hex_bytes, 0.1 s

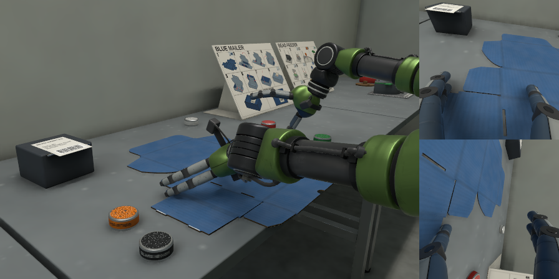R 164 237 958, -87 47 15, -47 -88 7, 126, tips 0 -76 145, 12 74 147, -12 74 147. L -32 295 684, -66 52 53, 62 -2 79, 126, tips 0 75 145, 12 -74 147, -12 -74 147. Base. Camera 317, 0 30 95, 100 -1 0

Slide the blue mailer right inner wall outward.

8607AC7617F57F280C00080080080080080080080080080079B7F975A800800800000800800800800800800800800800800800800
